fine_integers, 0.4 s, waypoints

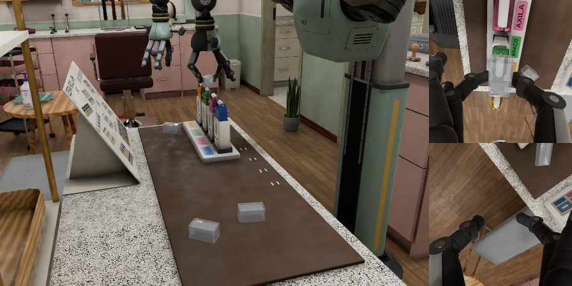R 564 -299 980, 1 0 -100, 59 81 1, 45, tips 0 -32 145, 23 99 132, 0 30 147, -23 103 129. L 462 -59 969, -1 1 -100, 100 -1 -1, 24, tips 0 21 144, 23 -78 145, 0 -21 146, -23 -78 145. Base. Camera 757 1137 1231, -24 -90 -37, -96 26 -3
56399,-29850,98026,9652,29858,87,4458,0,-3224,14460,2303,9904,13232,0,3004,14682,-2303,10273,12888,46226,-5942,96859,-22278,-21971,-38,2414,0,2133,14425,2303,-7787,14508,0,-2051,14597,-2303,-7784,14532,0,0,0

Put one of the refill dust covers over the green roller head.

56398,-29791,98035,9651,29854,57,4527,0,-3269,14467,2303,10362,12786,0,3041,14689,-2303,10343,12805,46108,-6209,96771,-22334,-21925,-28,973,0,-799,13062,2303,-7876,14439,0,2146,12100,-2303,-7774,14539,8,39,2
